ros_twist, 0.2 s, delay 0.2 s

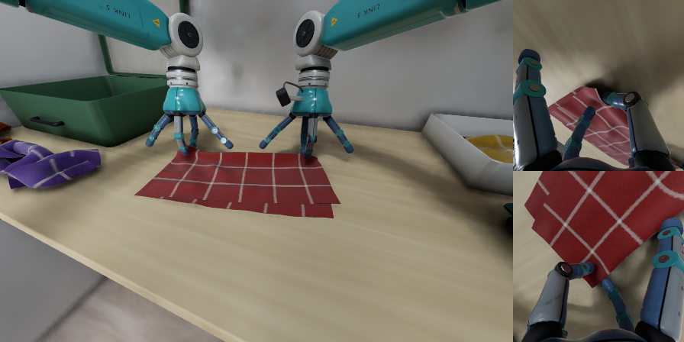R 531 -77 823, -29 0 -96, 96 0 -29, 22, tips 0 -18 123, 95 0 109, 0 17 123, -92 0 112. L 531 187 822, -29 0 -96, 96 0 -29, 19, tips 0 17 123, 92 0 112, 0 -15 123, -94 0 110. Base. Head 4 34. Camera 166 6 1015, 83 6 -56, 7 -100 0

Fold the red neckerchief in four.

right_twist: {linear: {x: 0.009, y: 0.000, z: 0.002}, angular: {x: 0.00, y: 0.00, z: 0.00}}
right_gripper: {position: 0.039}
right_thumb: {thumb_x: 0.000, thumb_y: -0.008, thumb_z: -0.001}
right_index: {index_x: 0.000, index_y: 0.000, index_z: 0.000}
right_middle: {middle_x: 0.000, middle_y: 0.010, middle_z: -0.001}
right_ring: {ring_x: 0.000, ring_y: 0.000, ring_z: 0.000}
left_twist: {linear: {x: 0.008, y: 0.000, z: 0.007}, angular: {x: 0.00, y: 0.00, z: 0.00}}
left_gripper: {position: 0.038}
left_thumb: {thumb_x: 0.000, thumb_y: 0.017, thumb_z: 0.000}
left_index: {index_x: 0.000, index_y: 0.000, index_z: 0.000}
left_middle: {middle_x: 0.000, middle_y: -0.017, middle_z: 0.000}
left_ring: {ring_x: 0.000, ring_y: 0.000, ring_z: 0.000}
cmd_vel: {linear: {x: 0.000, y: 0.000}, angular: {z: 0.00}}
head: {pan: 0.00, tilt: 0.00}
